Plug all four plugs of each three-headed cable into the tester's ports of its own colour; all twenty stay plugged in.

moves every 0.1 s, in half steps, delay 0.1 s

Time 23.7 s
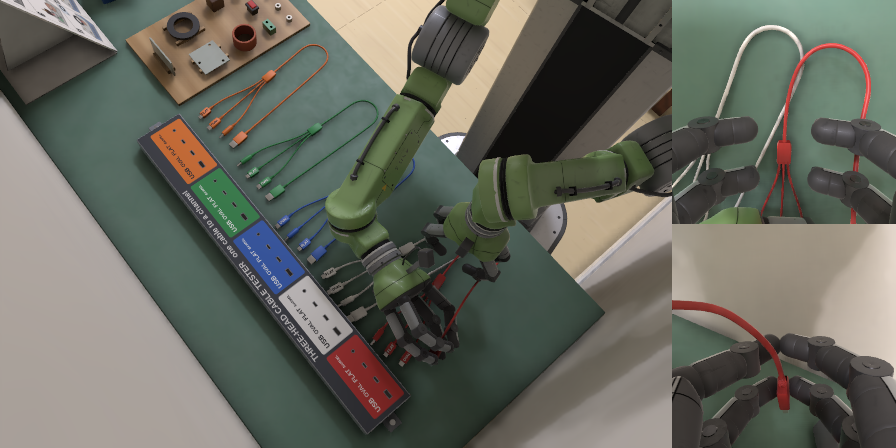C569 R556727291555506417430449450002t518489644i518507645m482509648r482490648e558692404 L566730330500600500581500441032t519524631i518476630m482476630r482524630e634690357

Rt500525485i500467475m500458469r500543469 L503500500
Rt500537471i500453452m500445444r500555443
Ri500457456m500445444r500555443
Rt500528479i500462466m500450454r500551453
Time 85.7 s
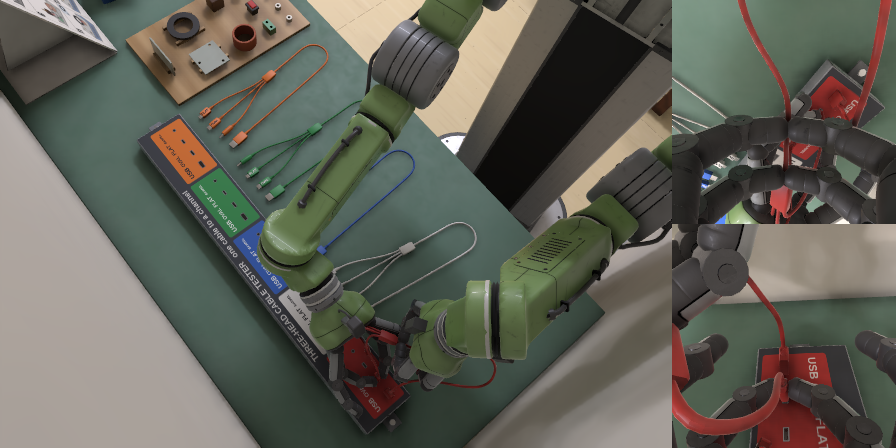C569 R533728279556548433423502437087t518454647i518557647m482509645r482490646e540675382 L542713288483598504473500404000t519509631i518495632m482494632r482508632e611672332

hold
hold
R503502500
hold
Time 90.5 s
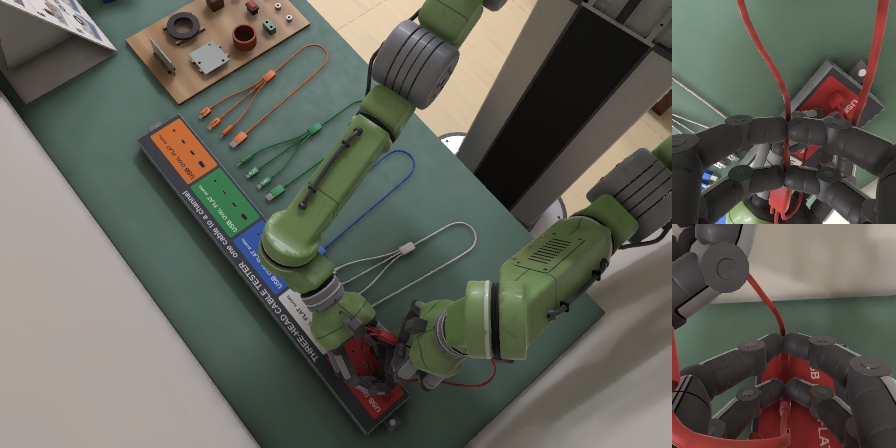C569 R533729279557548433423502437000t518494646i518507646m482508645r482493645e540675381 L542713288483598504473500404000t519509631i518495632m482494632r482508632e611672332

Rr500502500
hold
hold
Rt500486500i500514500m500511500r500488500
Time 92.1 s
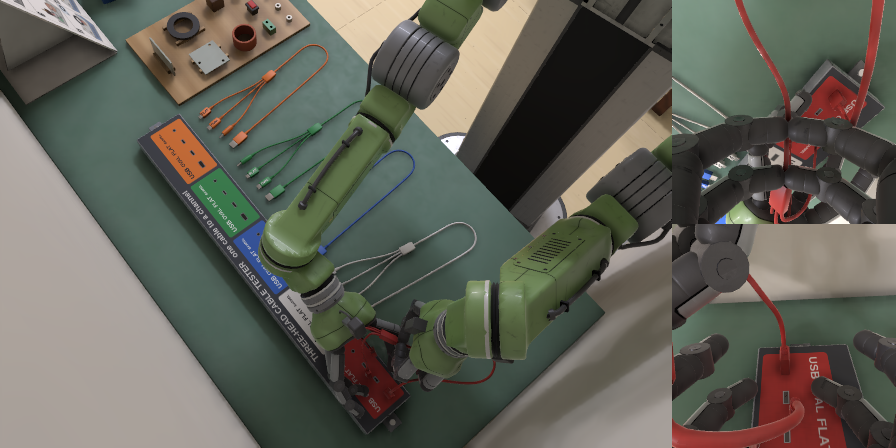C569 R533729279557548433423502437087t518454647i518557647m482528646r482472647e540675382 L542713288483598504473500404000t519509631i518495632m482494632r482508632e611672332

R491488516489500492500 L523488482t500485489m500522483
R489488515489502492500 L522488484r500478484
R494492508492500494500 L514492491
R499496504
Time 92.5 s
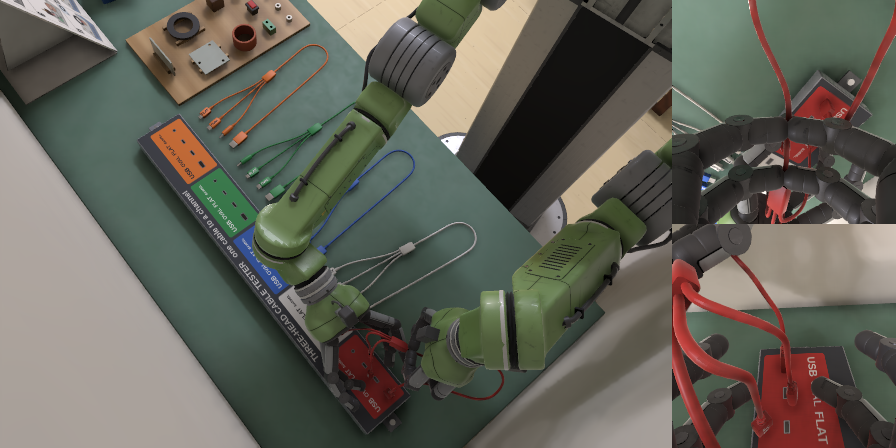C569 R531727281558540429422502437087t518454647i518557647m482528646r482472647e539676383 L546711285483598504473500404000t519508631i518496631m482494632r482507632e613671331

hold
hold
L502498501
hold
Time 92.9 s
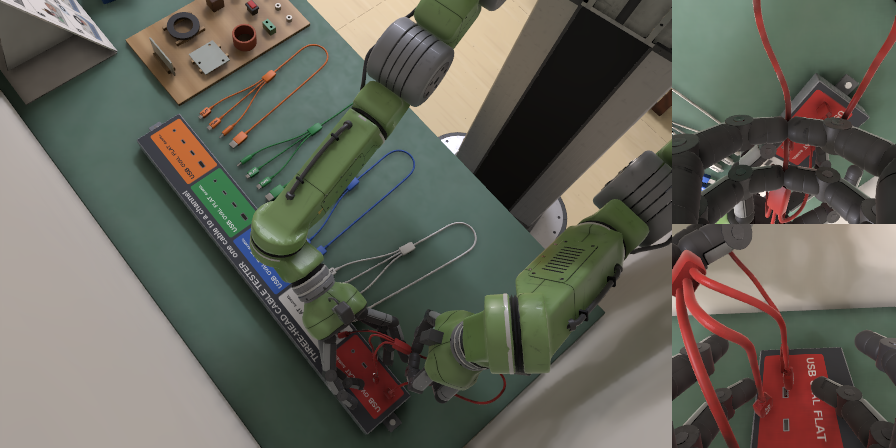C569 R531727282559539429423502436087t518454647i518557647m482528646r482472647e539676383 L546711285483598504473500404000t519508631i518496631m482494632r482507632e613671331

hold
hold
hold
hold
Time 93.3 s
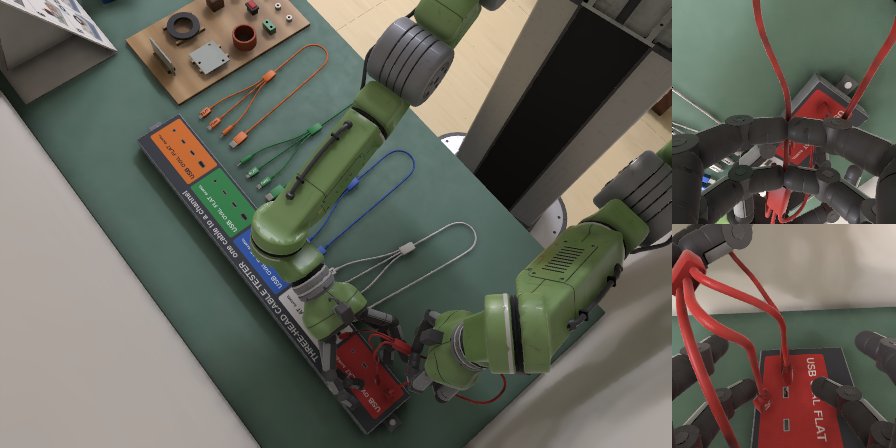C569 R531727282559539429423502437087t518454647i518557647m482528646r482472647e539676383 L546711285483598504473500404000t519508631i518496631m482494632r482507632e613671331

hold
hold
hold
hold
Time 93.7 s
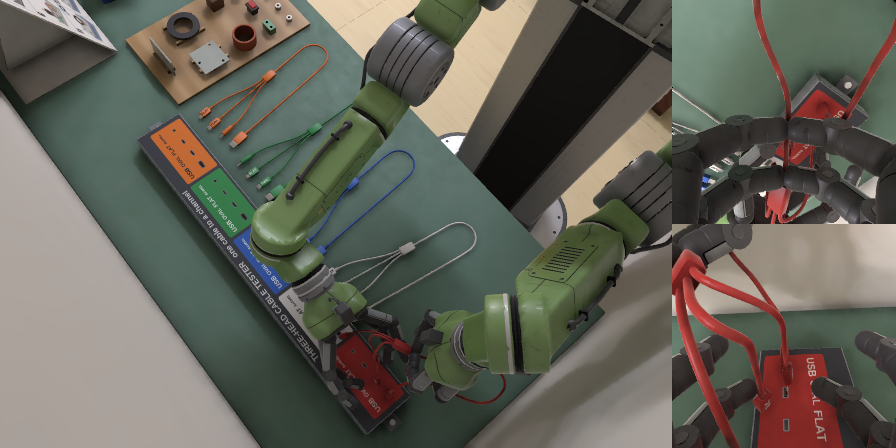C569 R531727282559539429423502437087t518454647i518557647m482528646r482472647e539676383 L546711285483598504473500404000t519508631i518496631m482494632r482507632e613671331

hold
hold
hold
hold
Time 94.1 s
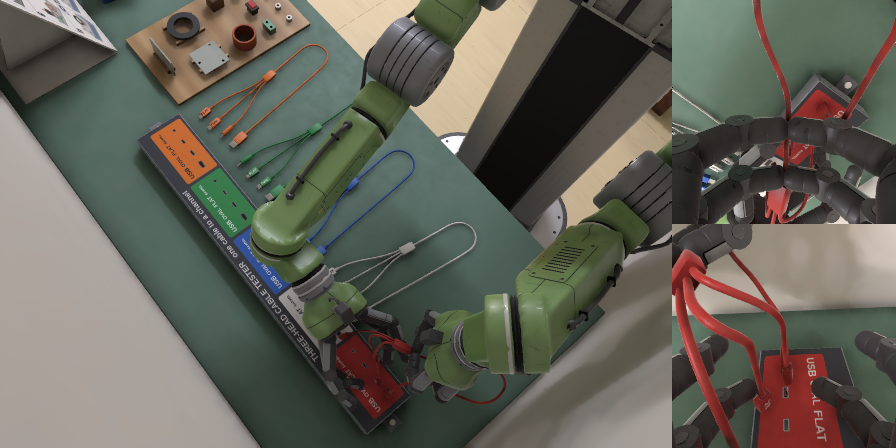C569 R531727282559539429423502437087t518454647i518557647m482528646r482472647e539676383 L546711285483598504473500404000t519508631i518496631m482494632r482507632e613671331

hold
hold
R503498500492508497500
R505498496482514494500
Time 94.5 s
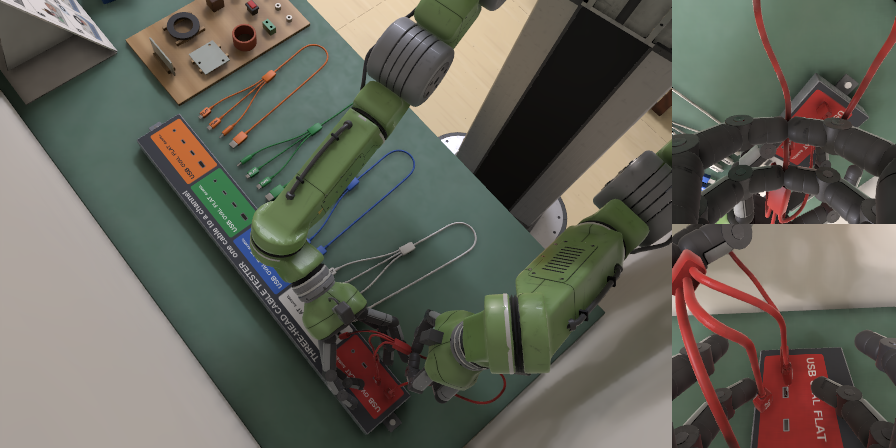C569 R531726281558537427422502438087t518454647i518557647m482528646r482472647e539677384 L546711285483598504473500404000t519508631i518496631m482494632r482507632e613671331

R508500496479516492500
R509498494479514492500
R507498498486510495500
R503498500494504498500
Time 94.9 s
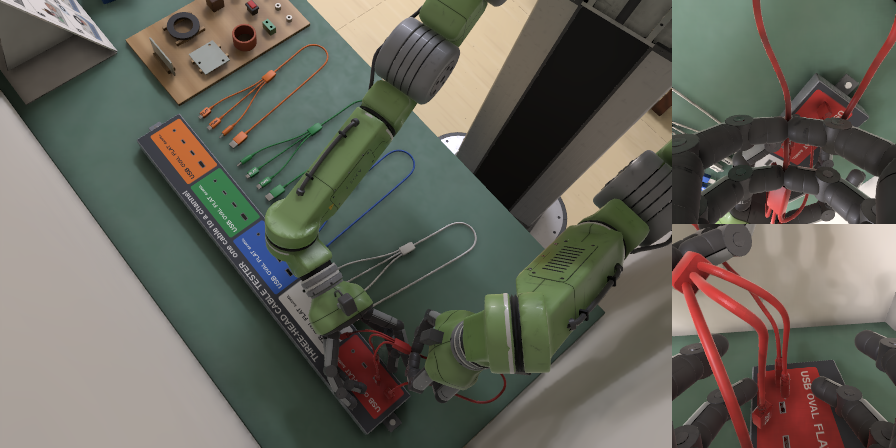C569 R532726280552524418416498446087t518454647i518557647m482528646r482472647e543682388 L546711285483598504473500404000t519508631i518496631m482494632r482507632e613671331

hold
hold
Rt500510500i500490500m500490500r500509500
Rt500529500i500472500m500485500r500515500
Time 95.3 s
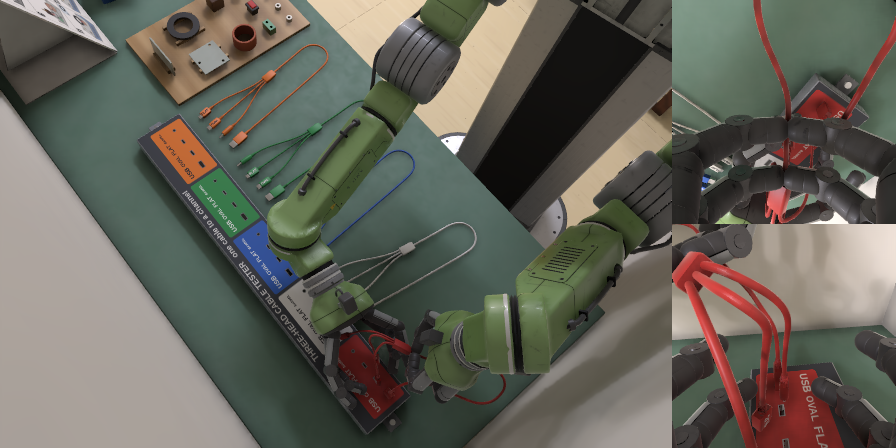C569 R532726280552523418416498446084t518456647i518556647m482527646r482473647e543682388 L546711285483598504473500404000t519508631i518496631m482494632r482507632e612671331

Rt500531500i500475501
Ri500479501
Ri500481500
Ri500481499
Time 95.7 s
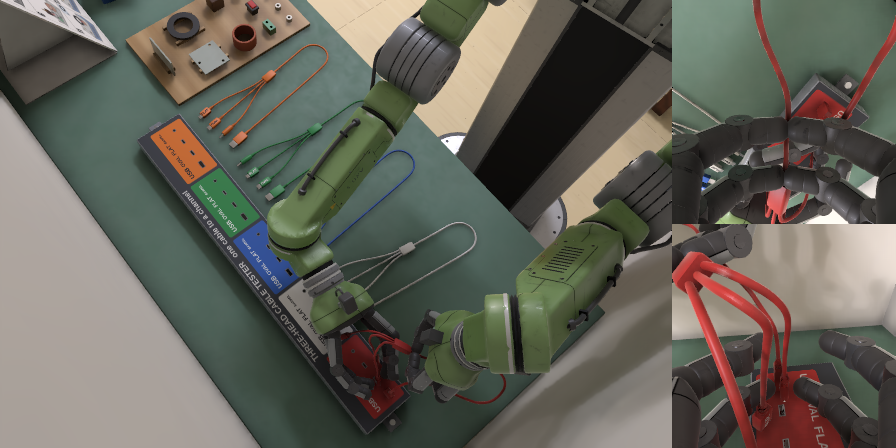C569 R532726280552523418416498446026t518486647i518528648m482513646r482486647e543682388 L546711285483598504473500404000t519508631i518496631m482494632r482507632e613671331

hold
hold
hold
hold
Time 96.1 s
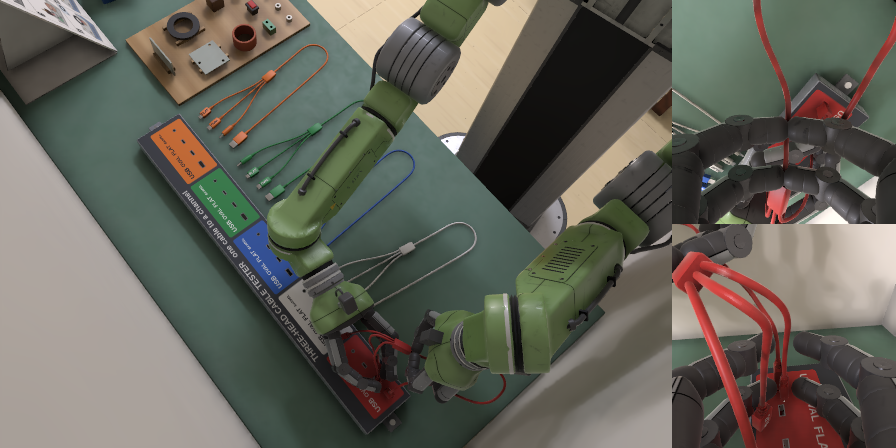C569 R532726280552523418416498446011t518487647i518514647m482513646r482487647e543682388 L546711285483598504473500404000t519508631i518496631m482494632r482507632e612671331

Rt500503500i500497500m500498500r500503500
Rt500505500i500495500m500496500r500505500
Rt500505500i500494500m500496500r500505500
Rt500505500i500494500m500495500r500505500
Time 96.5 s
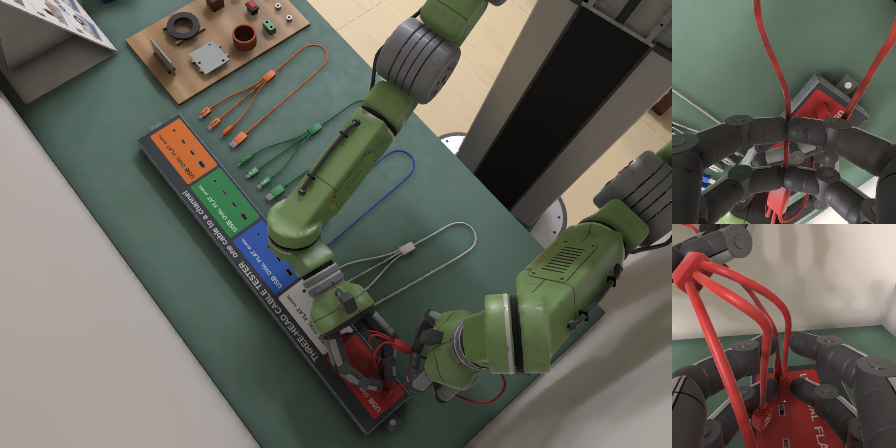C569 R532726280552523418416498446003t518491647i518510647m482511647r482490647e543682388 L546711285483598504473500404000t519508631i518496631m482494632r482507632e612671331

Rt500505500i500494500m500500499r500501500
Rt500509495i500486493m500485493r500515493
Rt500522486i500468478m500467479r500534478
Rt500517489i500475483m500473485r500528484
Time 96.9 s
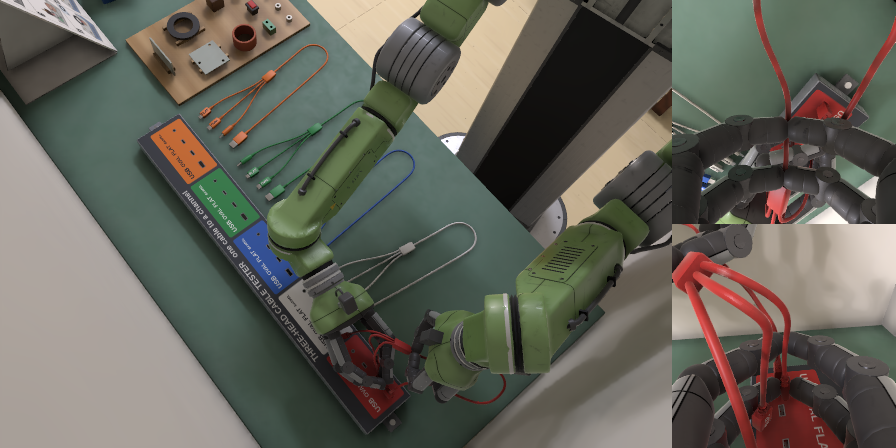C569 R532726280552523418416498446000t518495646i518505646m482509646r482492646e543682388 L546711285483598504473500404000t519508631i518496631m482494632r482507632e612671331

Rt500510495i500485492m500483492r500517491
Rt500501499i500496498m500493498r500507497
Rt500499499i500500499m500496498r500504498
Rt500499499i500500499m500496498
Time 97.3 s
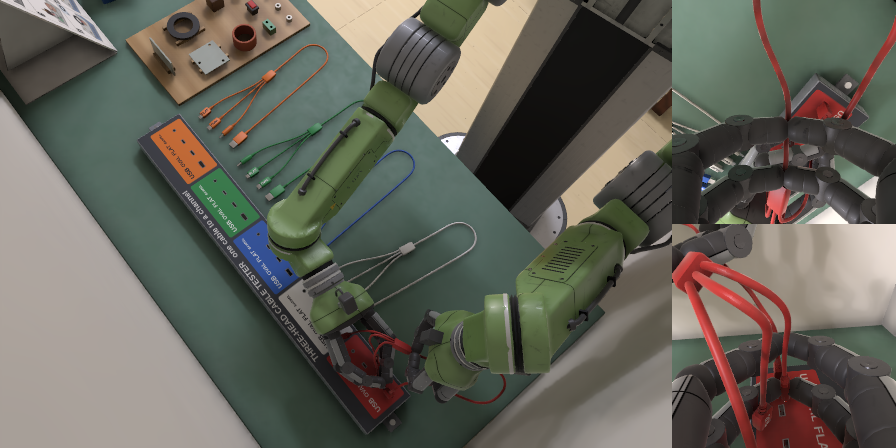C569 R532726280552523418416498446000t518493646i518506646m482510646r482491646e543682388 L546711285483598504473500404000t519508631i518496631m482494632r482507632e613671331

Rr500505498
hold
Rt500517491i500476486m500472485r500528484
Rt500530479i500460467m500456466r500544465
Rt500532476i500458462m500453460r500547459
Rt500525482i500465472m500459470r500541469
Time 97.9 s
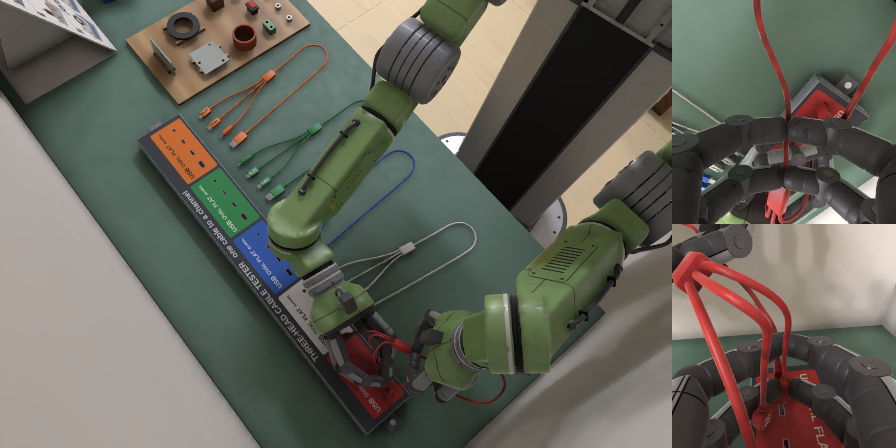C569 R532726280552523418416498446000t518495644i518505644m482508645r482492646e543682388 L546711285483598504473500404000t519508631i518496631m482494632r482507632e613671331

R502498501506496505500t500518487i500472480m500466478r500534477 L498498503500502500500
R504498501517490510500t500511493i500480488m500474486r500527485 L490500507500504500500
R504498498524484515500t500505496i500490494m500483492r500518491 L483500510500504500500
R504498498525484516500t500498500i500500499m500492497r500509497 L480500510500504500500
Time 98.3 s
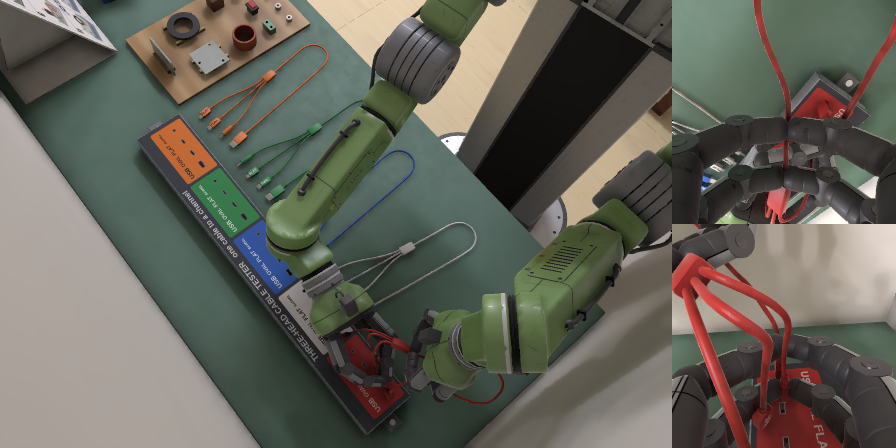C569 R532726280554532422419498442000t518494643i518504644m482509646r482492646e541679385 L545711285483598505471500404000t519508631i518496631m482494632r482507632e611671331

R503498500521488513500t500496501i500505502m500496499r500504499 L485500507500504500500
R503498502512494507500t500496501
Rr500505498
Rt500516491i500478486m500472484r500528483
